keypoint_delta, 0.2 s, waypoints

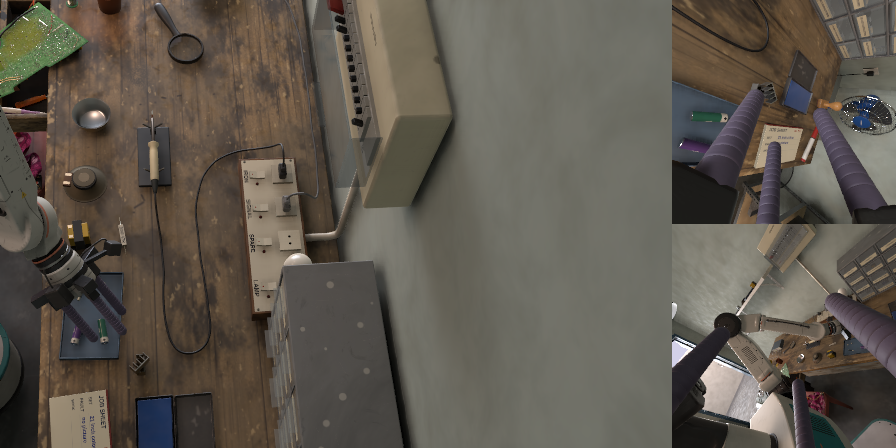R -622 993 347, 81 8 58, 58 5 -81, 116. L -198 1437 504, 57 69 -45, 54 -73 -43, 64. Camera 1566, 13 88 45, 99 -15 0

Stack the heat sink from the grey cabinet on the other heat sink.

done
